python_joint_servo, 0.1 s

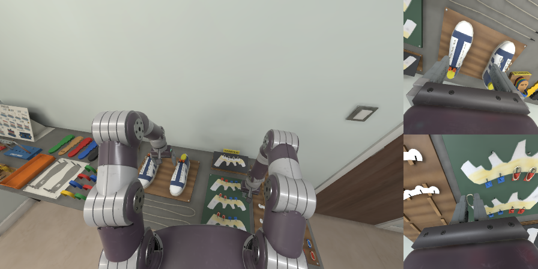R joints 13 45 27 107 -22 1 22, 365 -258 58, -1 0 -100, 21 98 -1, 18. L joints 4 28 11 104 0 38 -4, 455 214 251, 0 0 -100, 0 100 0, 94. Torso joints 810. Base. Camera 26 2 882, 72 2 -69, 2 -100 0
right.servo_j([0.222, 0.791, 0.466, 1.875, -0.387, 0.013, 0.380])
right.gripper.move(0.018)
left.servo_j([0.064, 0.487, 0.188, 1.808, -0.001, 0.658, -0.064])
left.gripper.move(0.094)
torso.move(0.810)
base.move(0.000, 0.000, 0.000)

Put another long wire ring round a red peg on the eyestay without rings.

right.servo_j([0.149, 1.078, -0.020, 2.086, -0.420, -0.007, 0.493])
right.gripper.move(0.016)
left.servo_j([0.065, 0.443, 0.289, 1.749, 0.000, 0.660, -0.065])
torso.move(0.814)
